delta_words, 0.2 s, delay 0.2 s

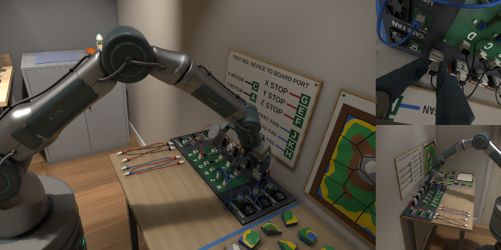R 272 552 712, 35 88 31, -62 -3 78, 21. Base. Camera 628, 2 49 87, 100 -5 0

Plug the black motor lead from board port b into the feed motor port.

R left 5 up 16 near 1 tipaway 0 B500500500
